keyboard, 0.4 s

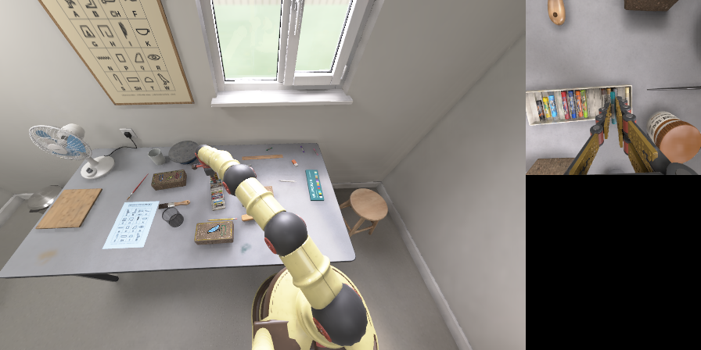R -308 932 659, -2 100 8, -22 -8 97, 10. Base. Head -3 53. Camera 991, 0 80 60, 100 -1 0

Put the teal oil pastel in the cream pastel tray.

> a2 f3 w4 x3
